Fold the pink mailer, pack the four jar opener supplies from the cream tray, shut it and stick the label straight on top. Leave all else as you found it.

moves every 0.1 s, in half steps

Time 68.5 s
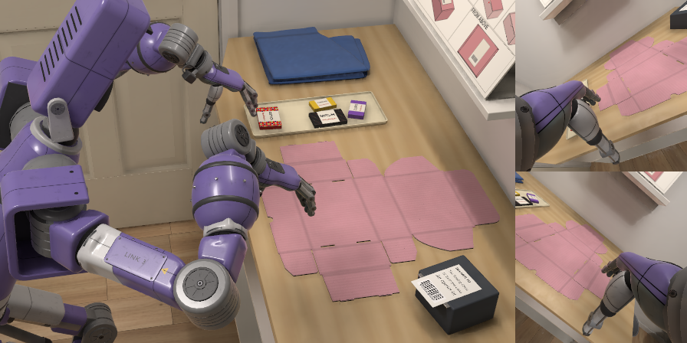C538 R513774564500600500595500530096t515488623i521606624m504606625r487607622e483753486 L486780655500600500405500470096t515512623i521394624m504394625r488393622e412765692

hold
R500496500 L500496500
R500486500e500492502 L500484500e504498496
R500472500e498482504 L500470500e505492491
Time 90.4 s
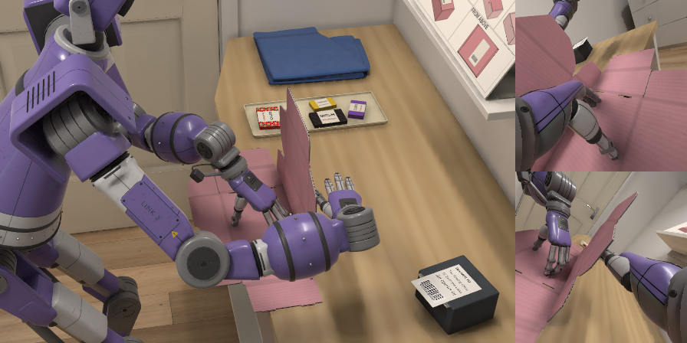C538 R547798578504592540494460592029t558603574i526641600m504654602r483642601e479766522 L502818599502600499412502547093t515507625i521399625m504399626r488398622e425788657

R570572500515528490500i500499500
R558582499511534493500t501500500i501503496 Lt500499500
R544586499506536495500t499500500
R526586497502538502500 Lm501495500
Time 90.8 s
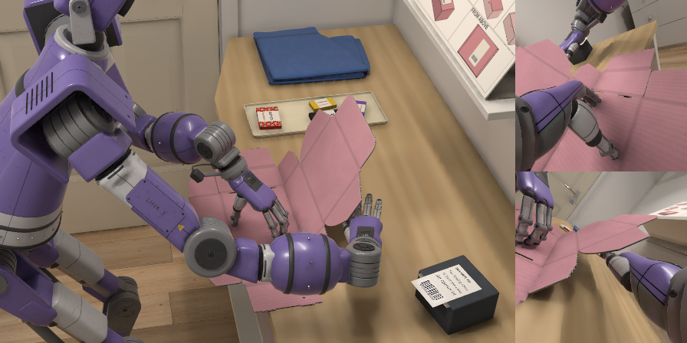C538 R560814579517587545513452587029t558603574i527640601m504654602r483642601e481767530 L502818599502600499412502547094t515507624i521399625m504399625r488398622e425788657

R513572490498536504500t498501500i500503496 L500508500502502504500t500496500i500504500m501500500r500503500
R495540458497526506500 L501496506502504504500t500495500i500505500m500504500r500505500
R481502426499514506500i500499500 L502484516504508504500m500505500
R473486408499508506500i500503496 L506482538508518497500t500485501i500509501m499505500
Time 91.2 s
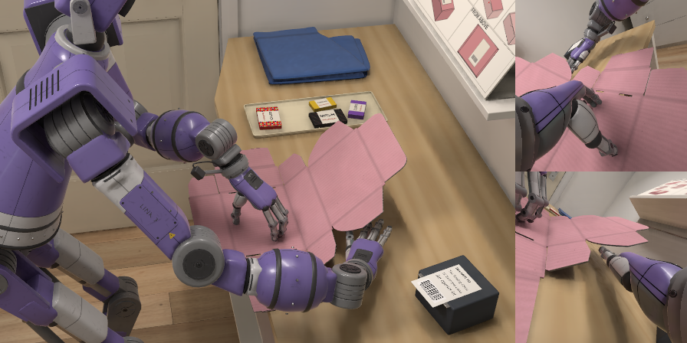C538 R559823571521589541531454583028t556604574i526640601m504654602r483642601e475772527 L503817601501600501413500550085t515503624i521404625m504402625r488403622e426787659

R470484409499506506500 L511490559509528493500t499500500i500501500
R464480417501506506500 L514498573509532493500t500503500
R456478431503504506500e451502437 L514502569509532493500i500496500
R439472444504502502500 L510510553509524493500
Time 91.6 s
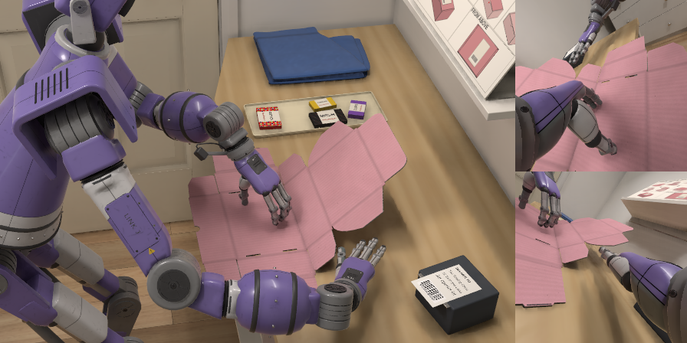C538 R552818553519589540536455582029t556604574i526641600m504654602r483642601e465773513 L505816615507599508426500568082t515502625i521405625m504404625r488403622e428782673

R427468462508498499500i500499500 L506516534506516495500
R420466473508496499500i501503496 L502520516
R415464477508496497500 L501524506
R415462479510498497500 L498520502
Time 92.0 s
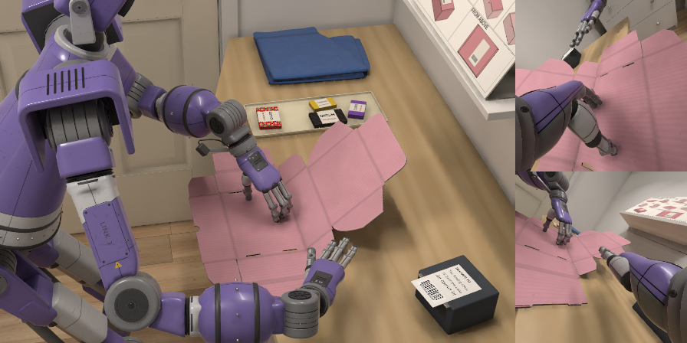C538 R535811546520587545534451580028t556604574i527640601m504654602r483642601e448774502 L506818619511599508431501573083t515503624i521405626m504404625r488403622e427780677

R421466479510498497500i500503496
R452480487i500499500
R485494496i500503496
hold
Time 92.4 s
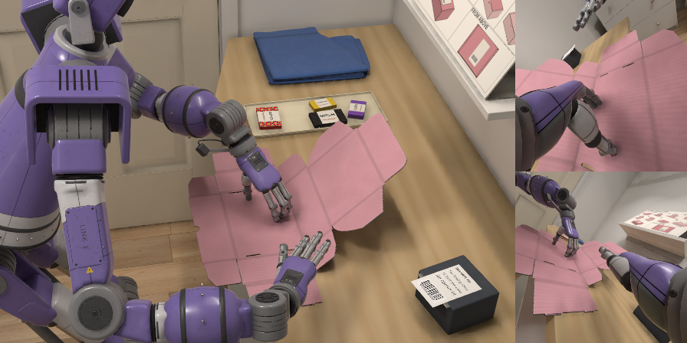C538 R524806543521585548533447578028t556604574i526639602m504654602r483642601e436774498 L506818619511599508431501573083t515503624i521405626m504404625r488403622e427780677

hold
Li500499499
Ri500499500 Lt501499500
Ri500503496
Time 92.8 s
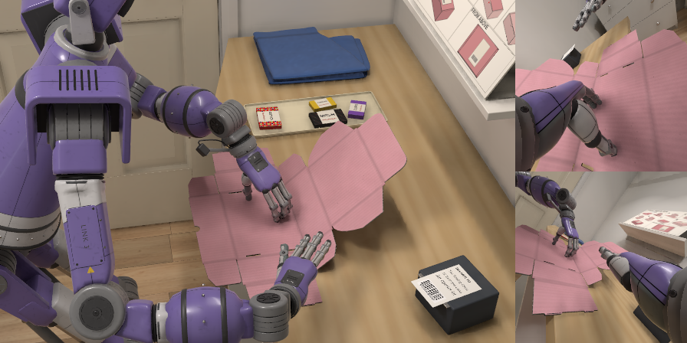C538 R524806543521585549533447578028t556604574i526640601m504654602r483642601e437774498 L506818619511599509431501573084t515503624i521404625m504404625r488403622e427780677

Li501499500
hold
hold
Rt503498501i500501498m500499500r500502498 Li500499501
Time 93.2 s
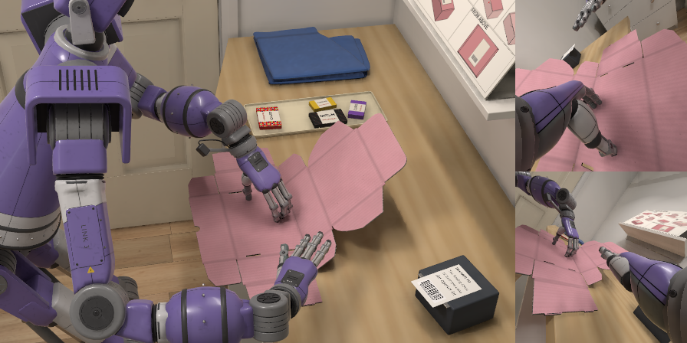C538 R524806543521585549533447578029t556604574i526641600m504654602r483642601e437774498 L506818619511599509431501573084t515503624i521404625m504404625r488403622e427780677

Rt518482511i499493507m500494506 Lt501498500
Rt521453530i497480517m500479516r501495505
R502502500t499426543i496474518m500469519r503478516
Rt457412539i496476514m500464515r504472518
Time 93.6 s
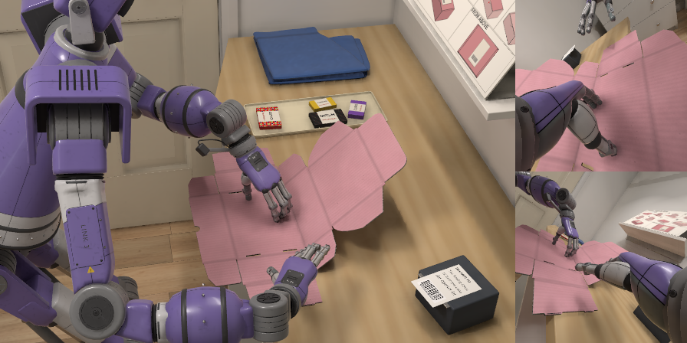C538 R524806543521585549533447578052t576559604i523620618m504632618r484634609e437774498 L506818619511599508432502573083t515503624i521404626m504404625r488403622e427780677

Rt445431519m500475507r503473513 Lt501498501
Rt460460503m500486502r502485506
Rt483482497i500498501r501493502
Rt494493498m500499500
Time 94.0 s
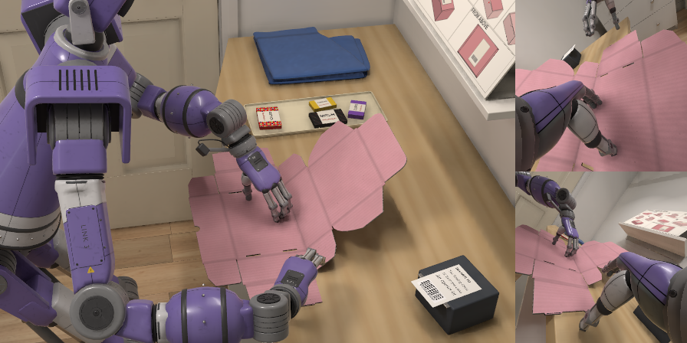C538 R524806543521585549533447578096t521489624i521606624m504606625r488607621e437774498 L506818619511599508432501573083t515502624i521404626m504404625r488403622e427780677

Rt493497499 Li501498499
R502502502500498502500t495506501i500498501m500497500r500497500
R509502511493498513500t497512501i500493501m500491500r500492500
R517502522487500526500t499515501i500489501m500487500r500487500
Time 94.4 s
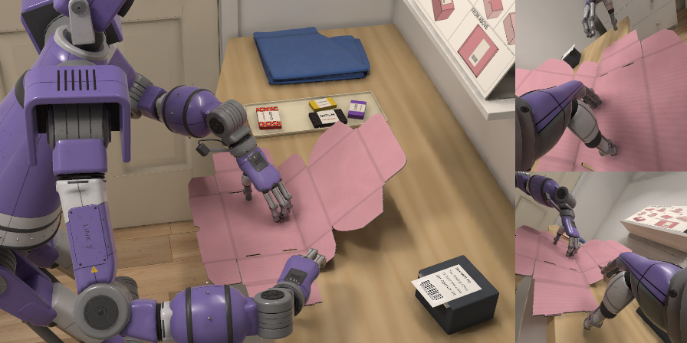C538 R524806544517586547534450579093t516494624i521602625m504602625r488603621e438773497 L506818619511599509431501573083t515502624i521404625m504404625r488403622e427780677

R521502528484502532500t499512500i500487500m500487500r500487500
R521504526484502534500t500511500i500489500m500487500r500487500
R521504526484500532500t500512500i500488500m500488500r500487500
R521504526482500532500t500513500i500488500m500488500r500488500
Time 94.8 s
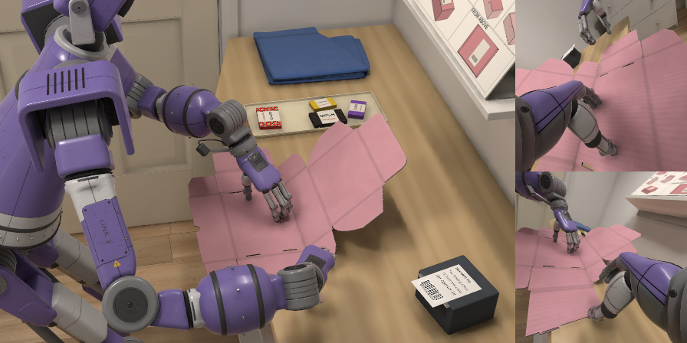C538 R528807550493594535545472585056t515512625i521584625m504583625r488583621e450769496 L506818619511599509431501573083t515502624i521404625m504404625r488403622e427780677

R521504528482500532500t500511500i500488500m500488500r500488500
R525506527483500530500t500501500i500499500m500499500r500495500 Li500499501
R539512528487502524500t501514497i500492499m500496499r500495500
R554520530492502515500t500502500i500496500m500496500
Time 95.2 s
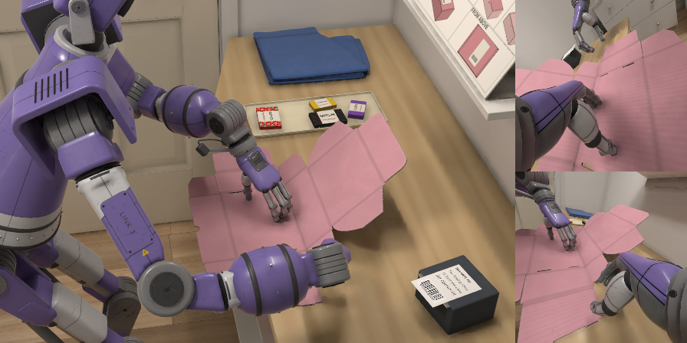C538 R534809555474593524550491586035t516524623i521574625m504576625r488574621e464766503 L506818619511599508431501573083t515502624i521404626m504404625r488403622e427780677

R566528533497500508500t500509498i500493499r500498500
R569532536t499496501i500500501m500500501
R545530541i500501500m500500501 Li500498499
R517526542t500495501 Lt502498500
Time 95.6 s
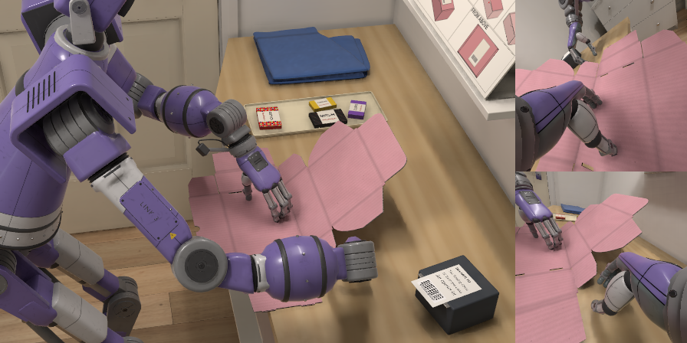C538 R545815564471593524549493587035t515522624i521572625m504573626r488573621e478765516 L506818619511599508432501573083t515502624i521404626m504404625r488403622e427780677

R492514533500500496500m500499500 L498520502
R479498525501500494500
R477484511507498489500
R482474500512498483500
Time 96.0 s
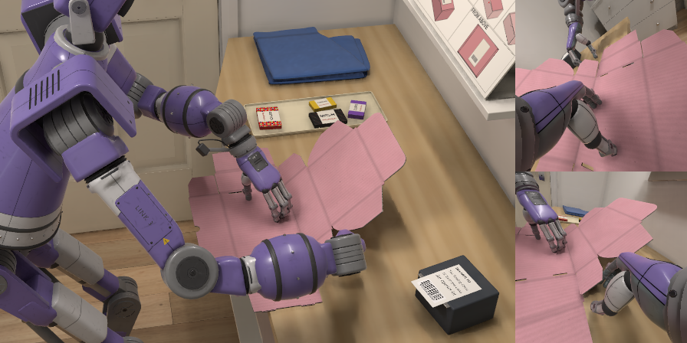C538 R541815568475594525548489587037t515521624i521573625m504573626r488573621e474768515 L506818619511599508432501573083t515503624i521404625m504404625r488403622e427780677

R481476496515494476500
R476484499515488472500
R468490504517484472500i501499501 Lt502497501i501498500
R463492510517482472500
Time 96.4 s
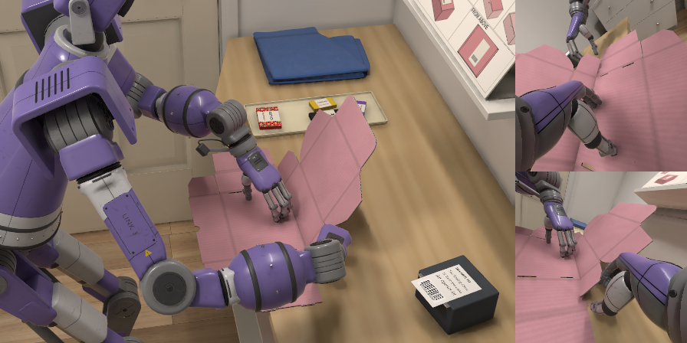C538 R537810568491594534538471588036t515521624i521572625m504573626r488573621e464771510 L506818619511599508432501573084t515503624i521404625m504404625r488403622e427780677

R457492515517480474500
R456492519515480476500e460514488
R461494531512482479500e472512497
R467496544508484483500i500501499e481512508
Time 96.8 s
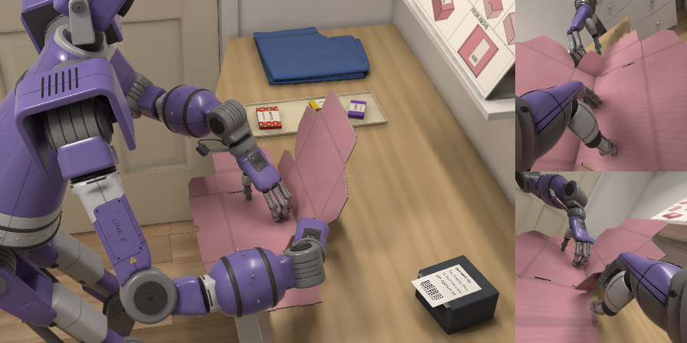C538 R528808572503590544520456588036t515521624i521572626m504573626r488573621e456775508 L506818619511599509432501573083t515502624i521404626m504404625r488403622e427780677

R470500556505486489500e490514515
R473504559501490494500
R477510561496494498500m500501500
R481516563492498501500 Li500498499
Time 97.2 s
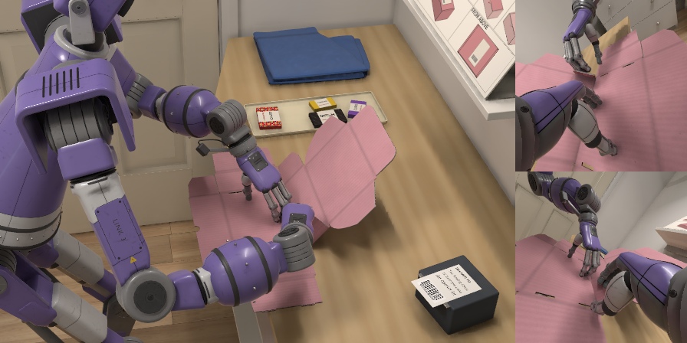C538 R521809586505590544510456589036t515521624i521573625m504572625r488573621e454778511 L506818619511599509431501573083t515502624i521404625m504404625r488403622e427780677

R497524559488498501500
R516530551486500502500m500501500
R518522532490500501500
Li500499500
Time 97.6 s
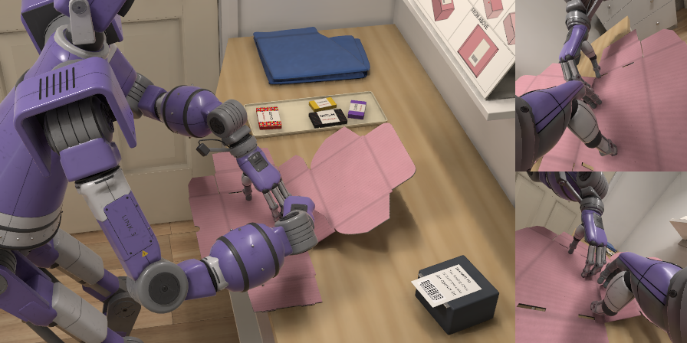C538 R523814595504593537510462592037t515521624i521573625m504573625r488572621e458779518 L506818619510599509432501573083t515502624i521404625m504404625r488403622e427780677

R502502500
Rr500501501
Li500499501
R496496484502502500500t500495500i500505500m500505500r499507500
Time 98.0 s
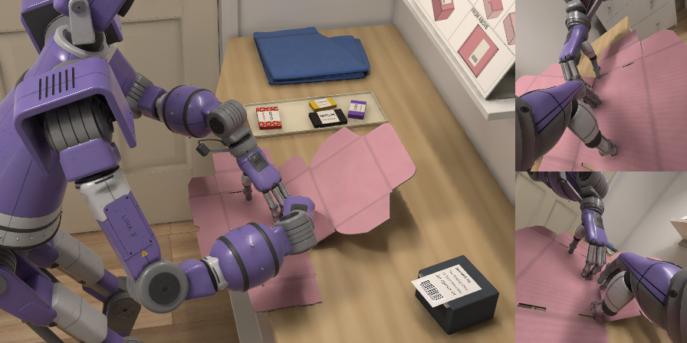C538 R523814595504593537510463592037t515521624i521573625m504573625r488573622e458779518 L506818619511599509432501573083t515502624i521404625m504404625r488403622e427780677

R484482447504504500500r499508500
R468474417506506499500r500507500
R452476413508506499500t500498500r500503500
R436482419512510499500t500496500i500503500m500503500r500502500
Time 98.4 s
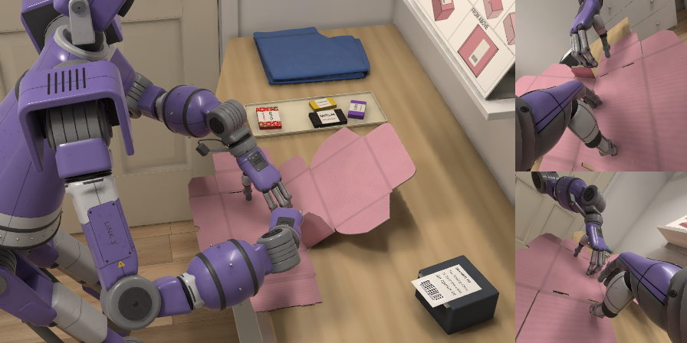C538 R516809580507591541513459590046t515516624i521578625m504578625r487581622e448776506 L506818619511599508432501573083t515503624i521404626m504404625r488403622e427780677

R422492432516512496500t500494500i500505500m500505500r500503500
R409500442520514496500r500502500
R401504445522514496500 Li501498499
R402504449520514496500m500501500
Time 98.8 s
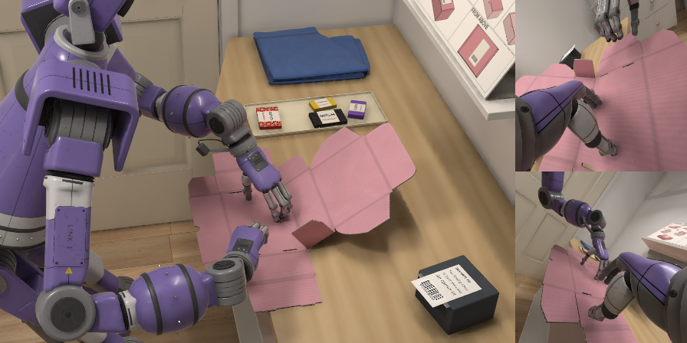C538 R498808567514585551520447582056t515511624i521582625m504582625r487583622e422773496 L506818619511599508432501573083t515502624i521404626m504404625r488403622e427780677

R400508451520514496500
R405514462520512496500
R408528484520508496500 Lt501497501
R410542506518502496500
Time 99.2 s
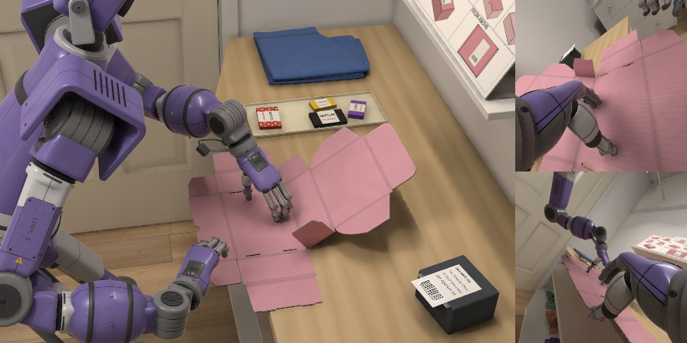C538 R475811560523575562525434571057t515511624i521582625m504583625r487583622e395769501 L506818619510599509431501573083t515502625i521404625m504404625r488403622e427780677

R416554526516498496500
R426562539514496496500 Li500499500
R439568549512496497500
R464570554508494499500
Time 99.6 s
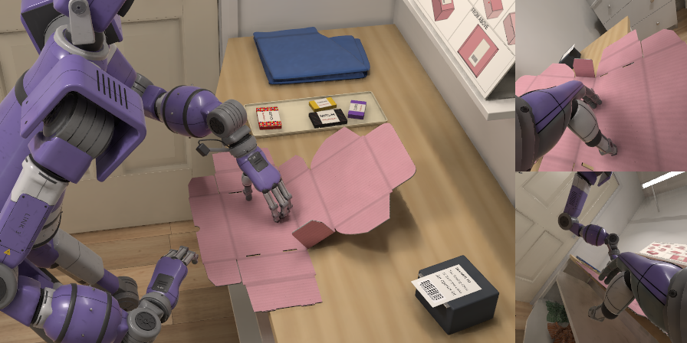C538 R460824569524568570521426564057t515511624i521582625m504583625r487583622e386771513 L506818619510599509431501573083t515502625i521404625m504404625r488403622e427780677

R493574561504494500500 Lt502497500
R519572558500494500500
R532566551
R541562542 Lt502497500
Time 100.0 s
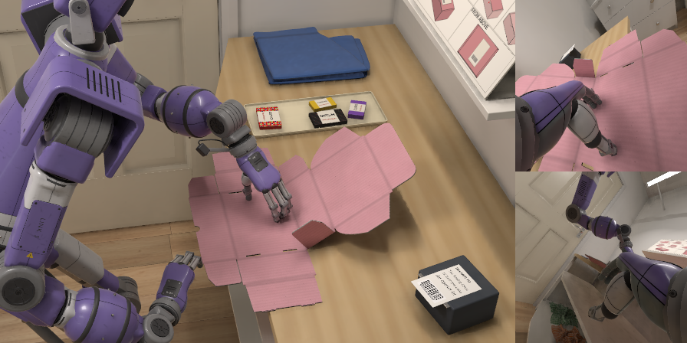C538 R464839581521567571519425564057t515511624i521582625m504583625r487583622e395780522 L506818619511599509432501573083t515502624i521404625m504404625r488403622e427780677

R544558535e565532519
R537540528t500502500i500499500r500497500e555520502
R515496512496498502500t500509500i500495500m500498500e512500485
R494460505496496502500t500502500i500499500m500499500r500498500e477484474
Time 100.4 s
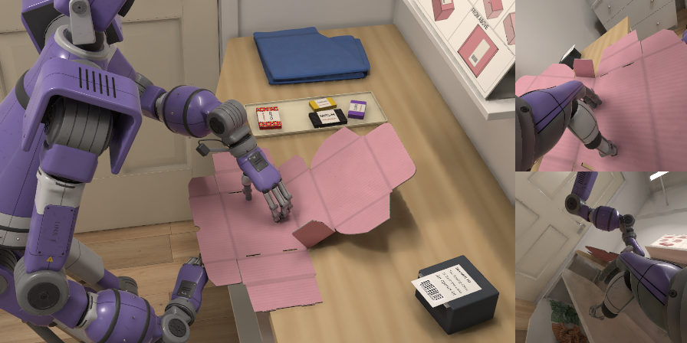C538 R470844586520567571519426565053t515513624i521581625m504582625r487581622e404784524 L507818619511599508432501573084t515503624i521404625m504404625r488403622e427780677

R486444502496496500500t501509499i500495500m500496499e466478470
R488442501496496500500t500498500i500501500m500499500 Li501500501
R494442503496496500500t500497500
R498440504492492501500t500498500i500499500m500498500r500498500
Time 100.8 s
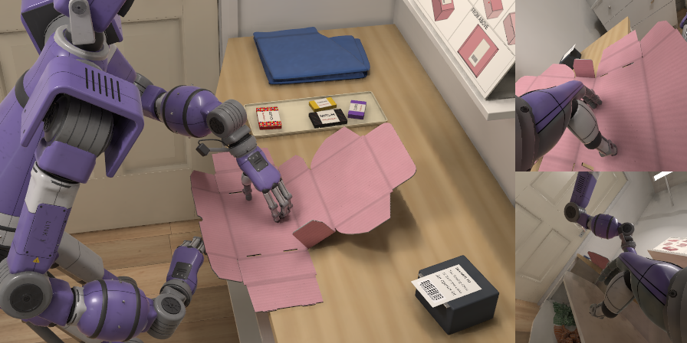C538 R467831586517570569517429568050t515515624i521580625m504580625r487579622e398780518 L507818619511599508432501573083t515502624i521404626m504404625r488403622e427780677

R505442506488488503500i500498500 Lt501497501
R511440509486486504500t500501500m500498500r500499499
R517442510484484502500
R525444511480484502500t500503500i500497500m500497500r500499500 L498520502502500502500t501497501
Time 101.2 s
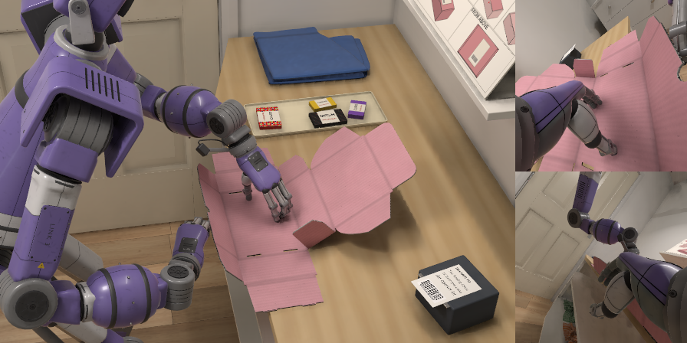C538 R469819588508578562510438578047t515516624i521578625m504578625r488575621e402777508 L507818619511599509431501573083t515502624i521404626m504404625r488403622e427780677

R534450512478486502500t500507500m500499500 Li501500499
R538454516476486503500t501517497i500491499m500496499r499499501
R544458517474486503500t502528493i499484497m500492498r499500500
R548462519472486501500t503532488i499481495m500488497
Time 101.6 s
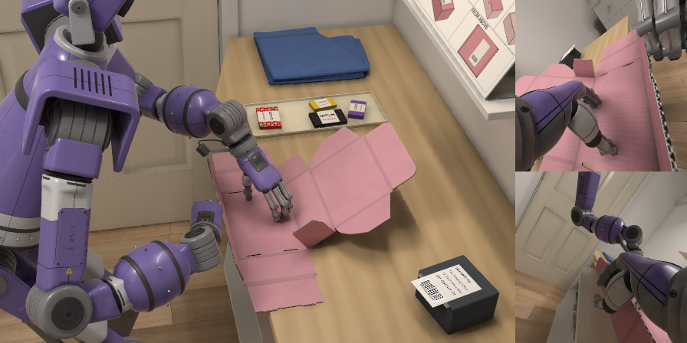C538 R476810590501588547502453588013t517539620i521564623m504571624r488571621e418777501 L507818619511599509431501573083t515502625i521404625m504404625r488403622e428780677

R552466518470488501500t499488503i500505501m500500501
R556474518468490500500r499503501
R558482518466490500500r499504501
R545492507476494499500 Li501501501
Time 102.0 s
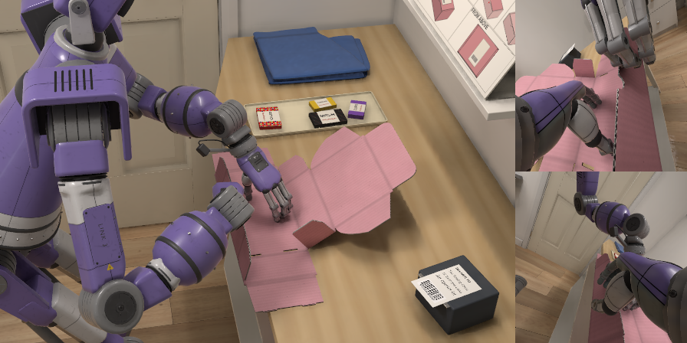C538 R486805593499597526494474596034t515523624i521572625m504572625r488572621e440778505 L507818619511599509431501573083t515502625i521404625m504404625r488403622e428780677

R503506488502504500500r499504501
R466520468522510501500
R451530459528510501500r499501500
R455538457524508499500 Lt500498500
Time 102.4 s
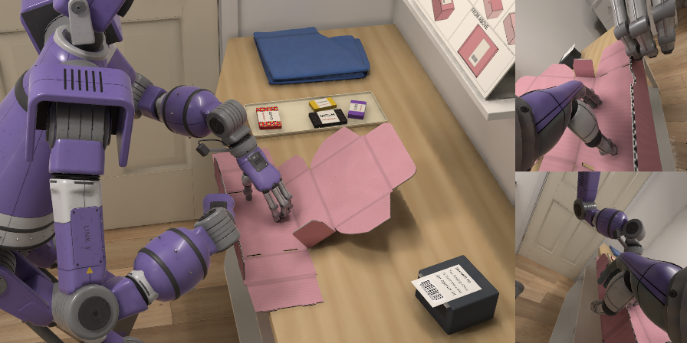C538 R480807588500593537499463593036t515521624i521572625m504573625r488576622e430776499 L507818619511599509431501573083t515502625i521404626m504404625r488403622e427780677

R461550454518508500500r499499499
R464560452514506500500
R466562450512504501500r500498500
R473552457510504501500 Lt500497500
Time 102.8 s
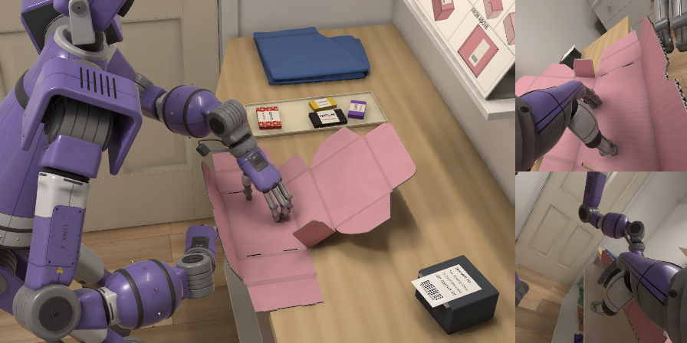C538 R471820577502587549503451587036t515521624i521572625m504573625r487574622e414771495 L507818619511599509431501573083t515502624i521404626m504404625r488403622e427780677

R485530478
hold
R500500500 Lt500497501
hold
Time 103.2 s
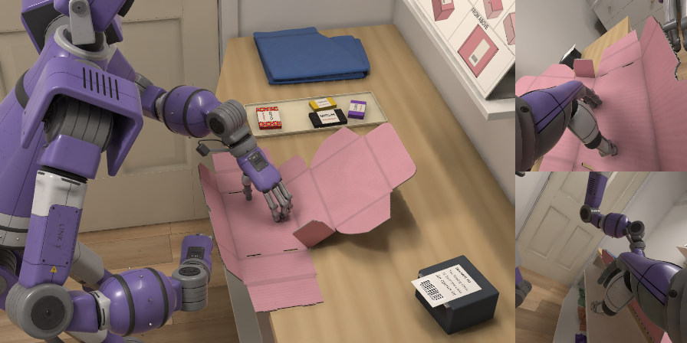C538 R470822576502587550504450587036t515521624i521572625m504573625r487573622e411771496 L507818619511599509431501573083t515502624i521404626m504404625r488403622e427780677

Lt499497501
R505500491
R508496467
R512492444
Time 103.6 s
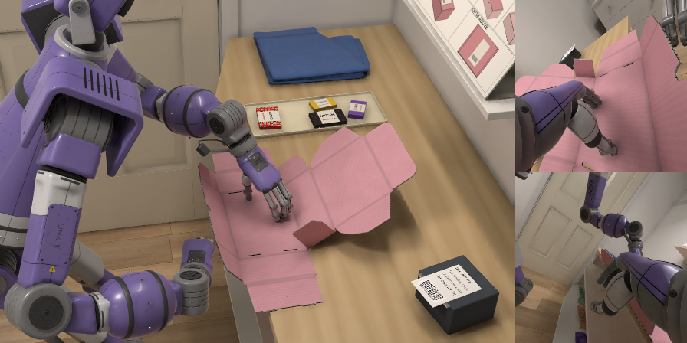C538 R471821571502587550504450587036t515521624i521572625m504573625r487573622e411769494 L507818619511599509431501573083t515502625i521404626m504404625r488403622e427780677

R513492436
R515490440500498500500 Li501501500
R520490445
R527486457500498500500
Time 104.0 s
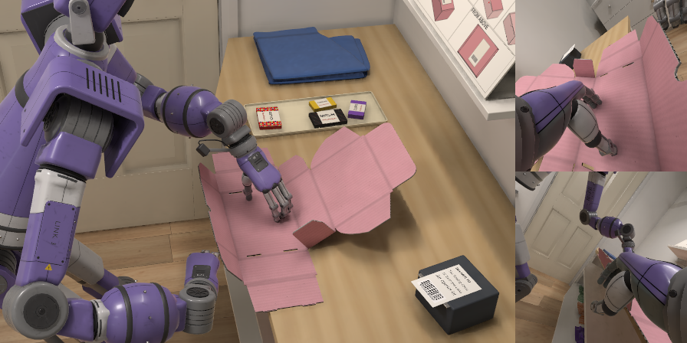C538 R474819558502587550503450587036t515521624i521572625m504573625r487573622e412765490 L507818619511599509431501573083t515502625i521404625m504404625r488403622e427780677

R542482479500496500500
R555478502
R558478514498494500500
R559476521498492500500
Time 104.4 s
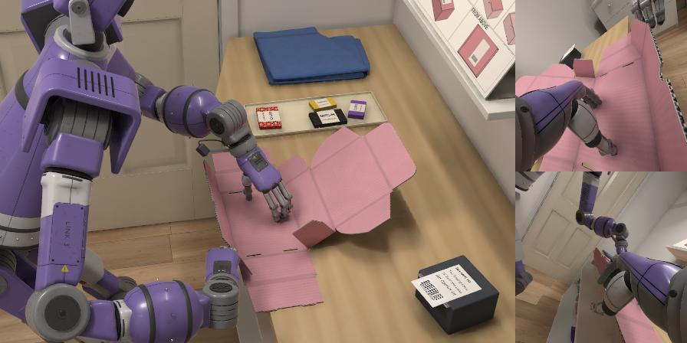C538 R485814558500587550499450587036t515521624i521572625m504573625r487573622e421766489 L507818619511599509431501573083t515502625i521404625m504404625r488403622e427780677

R556474530496492500500
R549474539494492501500 Lt499497500
R542476548494488501500
R532484553494486501500r500501500 Li501502500
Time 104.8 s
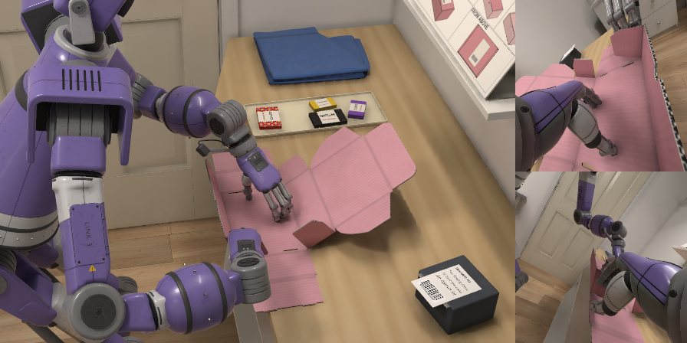C538 R494809567496589546492454588036t515521624i521572625m504572625r487573622e435769492 L507818619511599509431501573084t515503624i521404625m504404625r488403622e427780677

R521492560492486499500
R511498565492486499500
R505506566492484499500
R495514559490486499500i500502501
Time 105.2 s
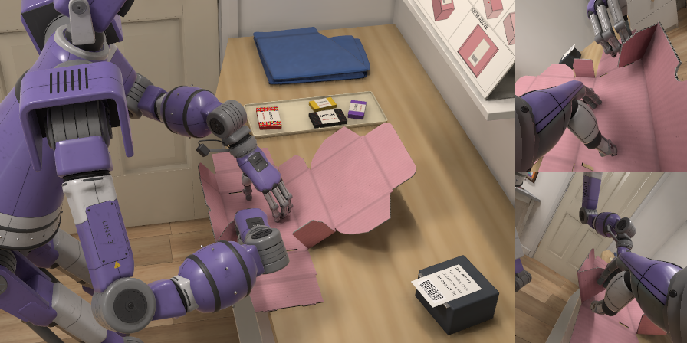C538 R496809579492591541483459589035t515521624i521571625m504572625r487573622e446772499 L507818619511599509431501573084t515503624i521404625m504404625r488403622e427780677

R475520547488490497500 Li501502501
R466522534489492495500
R480514516494496497500
Ri501502500
